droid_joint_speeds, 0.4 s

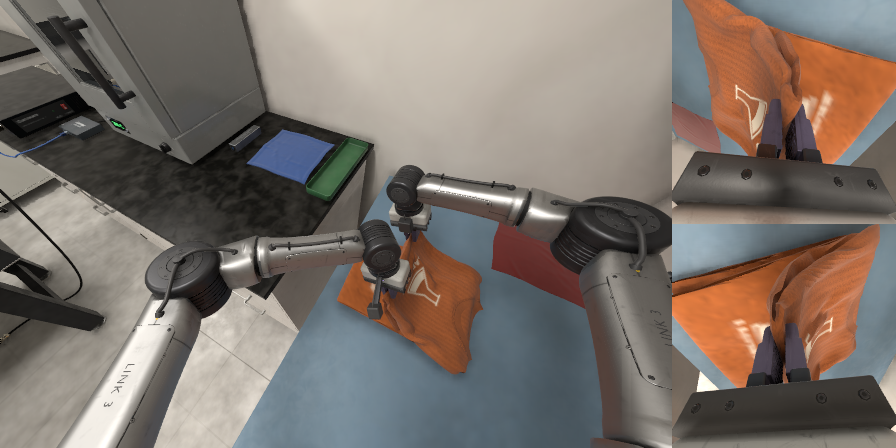R joints 89 39 -104 87 88 -96 -94, 545 -280 174, -21 -28 -93, -56 -75 36, 8. L joints 78 0 -92 89 92 -71 51, 401 -172 174, -22 -28 -93, 56 75 -36, 8. Torso joints 372. Base. Head -9 54. Camera 232 -11 711, 58 -9 -81, -15 -99 0

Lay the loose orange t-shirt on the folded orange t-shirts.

[-0.13, -0.34, -0.05, -0.41, -0.04, -0.06, -0.06, 0.95, -0.18, 0.21, 0.03, -0.04, 0.03, 0.11, -0.32, 0.95, 0.000, 0.000, 0.000, 0.000, 0.00, 0.00]
